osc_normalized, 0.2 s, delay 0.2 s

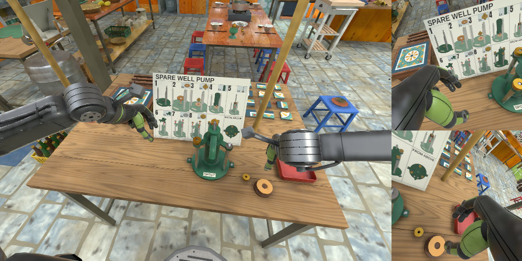R 422 -184 172, -1 0 -100, 94 -34 -1, 46, tips 15 16 124, 23 77 126, 6 77 125, -10 40 66, -21 39 60. L 439 203 230, -3 -39 -92, -98 -19 11, 46, tips 15 -16 125, 24 -77 126, 6 -77 125, -10 -40 66, -21 -39 60. Base. Camera 101 12 630, 67 9 -74, 14 -99 0

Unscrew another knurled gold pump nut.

[0.000, -0.002, 0.000, 0.000, 0.000, 0.000, 0.03, 0.000, 0.000, 0.000, 0.000, 0.000, 0.000, 0.000, 0.000, 0.000, 0.000, 0.000, 0.000, 0.000, 0.000, 0.000, 0.000, -0.152, 0.034, 0.108, -0.053, -0.164, 0.04, 0.000, 0.000, 0.000, 0.000, 0.000, 0.000, 0.000, 0.000, 0.000, 0.000, 0.000, 0.000, 0.000, 0.000, 0.000, 0.000, 0.000, 0.000]
